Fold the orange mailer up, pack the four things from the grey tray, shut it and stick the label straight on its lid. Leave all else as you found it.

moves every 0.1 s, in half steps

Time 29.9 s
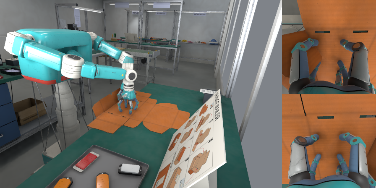C522 R488617473499600500465500594070t500458623i542500623m500542623r458500623e424548444 L484617506500600500593500536076t500545623i544500623m500456623r455500623e476560578

L498518499i501500500
L500514500
Li501500501
Ri494500500
Li502500501
R499516502t500497500i497500500m500503500r490500501
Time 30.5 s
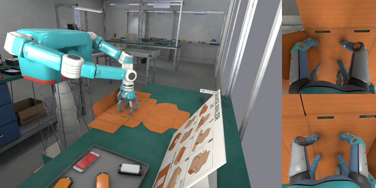C522 R488617473500600500465500594070t500458623i542500623m500542623r458500623e424548444 L484617506501600501593499536076t500545623i544500623m500455623r455500623e476560578

R496500498i498500501m500503501r489500501 L502516501
R493478497m500504501r489500501 L502518501
R491446491i502500500m500502500r492500500
R484422488i504500499r503500499 Li501500502
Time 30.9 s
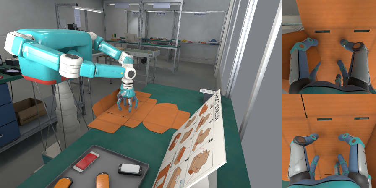C522 R486612472500600500465500594076t500456623i540500624m500545624r448500624e423545439 L484617506500600501593499536076t500545623i545500623m500455623r456500623e476560578

R462422477503500499500r507500499e478456430
R438430468504500497500i503500500
R422442460505500498500i502500500
R413454458507500499500 Lr498500501
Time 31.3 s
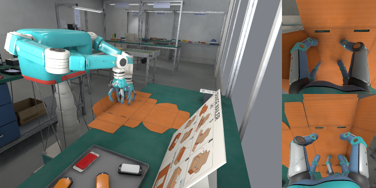C522 R474596465502600502465498594076t500456623i544500623m500545623r454500623e415537421 L484617506500600501593499536076t500545623i545500623m500455623r456500623e476560577

R410472457507500499500
R407488453507500499500
R409502450508498497500 Lr497500501
R411514449508498497500
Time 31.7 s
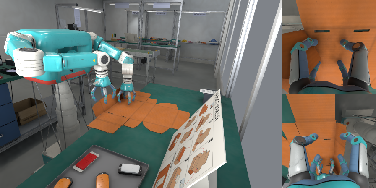C522 R454593455505600508465494593076t500456623i545500623m500545623r455500623e397536403 L484617506500600501593499536076t500545623i545500623m500455623r457500623e476560577

R421530453507500499500e411504444
R437548461507500499500 Lr496500501
R472574480
R507586495
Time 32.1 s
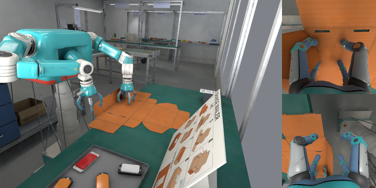C522 R440604447506599513465490593076t500456623i545500623m500545623r455500623e383540395 L484617506500600501593499536076t500545623i545500623m500455623r457500623e476560578

R537558493
R554518484 Lr495500501
R561500480
R562496486 Lt500499499i500500502
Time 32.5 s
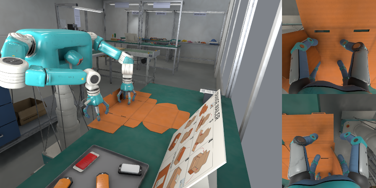C522 R450612444506599513465490593077t500456623i545500623m500546623r455500623e388545399 L484617506500600501593499536076t500545623i545500623m500455623r457500623e476560578

R563496497m500499500 Lr494500501
R561498512
R556498527 Lt500501501
R548500539 Lt500501501
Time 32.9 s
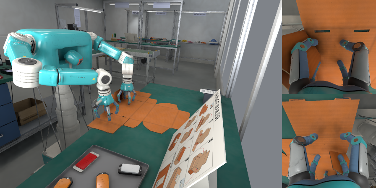C522 R462611445506599513464490593077t500456623i545500623m500545623r455500623e398546405 L484617506500600501593500536075t500544622i545500623m500455623r456500623e476560578

R538500549m500499500 Lr494500500
R526498557m500499500 Li500500501r493500500
R513498562
R501498558e522498524
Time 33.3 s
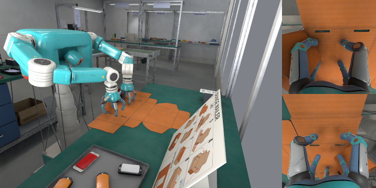C522 R469611458506599512465490593074t500456623i545500623m500543623r455500623e406548413 L484617506500600501593499536076t500545623i545500623m500455623r455500623e476560577

R499500535
R499500511m500501500
Rm500502500 Lr496500501
hold
